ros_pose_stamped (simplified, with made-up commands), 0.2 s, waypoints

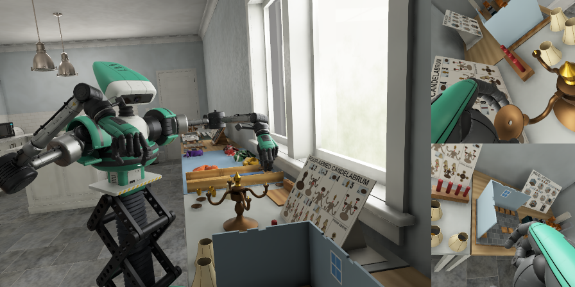R 436 -335 384, -1 0 -100, 98 18 -1, 40, tips 15 9 117, 15 85 118, 6 43 74, -10 40 66, -22 39 59. L 581 240 238, -1 1 -100, -66 75 2, 48, tips 15 -15 125, 24 -78 125, 6 -77 125, -10 -42 56, -22 -41 51. Base. Camera 1044 -833 538, -54 83 -16, 84 54 -8
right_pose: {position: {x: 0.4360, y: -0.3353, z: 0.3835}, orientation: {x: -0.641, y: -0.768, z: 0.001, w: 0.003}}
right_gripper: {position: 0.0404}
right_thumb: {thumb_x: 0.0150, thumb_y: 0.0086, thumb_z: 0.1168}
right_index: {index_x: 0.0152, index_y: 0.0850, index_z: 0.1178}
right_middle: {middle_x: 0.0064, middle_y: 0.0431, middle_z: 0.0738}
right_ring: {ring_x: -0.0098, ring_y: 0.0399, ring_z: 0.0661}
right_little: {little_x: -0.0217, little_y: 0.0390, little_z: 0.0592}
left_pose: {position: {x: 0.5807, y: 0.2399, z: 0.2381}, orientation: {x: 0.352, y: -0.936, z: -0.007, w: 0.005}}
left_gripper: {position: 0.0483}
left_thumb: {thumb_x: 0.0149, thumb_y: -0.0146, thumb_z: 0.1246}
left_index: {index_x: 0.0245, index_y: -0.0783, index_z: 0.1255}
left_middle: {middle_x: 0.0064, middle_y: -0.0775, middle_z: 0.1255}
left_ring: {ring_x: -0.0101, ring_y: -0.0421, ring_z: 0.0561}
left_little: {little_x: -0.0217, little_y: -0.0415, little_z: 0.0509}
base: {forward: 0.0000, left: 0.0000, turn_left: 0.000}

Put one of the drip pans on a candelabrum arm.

right_pose: {position: {x: 0.4358, y: -0.3350, z: 0.3838}, orientation: {x: -0.641, y: -0.768, z: 0.001, w: 0.003}}
right_gripper: {position: 0.0406}
right_thumb: {thumb_x: 0.0149, thumb_y: 0.0085, thumb_z: 0.1168}
right_index: {index_x: 0.0152, index_y: 0.0845, index_z: 0.1178}
right_middle: {middle_x: 0.0064, middle_y: 0.0436, middle_z: 0.0734}
right_ring: {ring_x: -0.0098, ring_y: 0.0402, ring_z: 0.0659}
right_little: {little_x: -0.0214, little_y: 0.0390, little_z: 0.0589}
left_pose: {position: {x: 0.5903, y: 0.2267, z: 0.2399}, orientation: {x: 0.381, y: -0.924, z: -0.007, w: 0.005}}
left_gripper: {position: 0.0336}
left_thumb: {thumb_x: 0.0160, thumb_y: -0.0297, thumb_z: 0.1225}
left_index: {index_x: 0.0235, index_y: -0.0695, index_z: 0.1245}
left_middle: {middle_x: 0.0062, middle_y: -0.0703, middle_z: 0.1241}
left_ring: {ring_x: -0.0106, ring_y: -0.0416, ring_z: 0.0566}
left_little: {little_x: -0.0209, little_y: -0.0406, little_z: 0.0516}
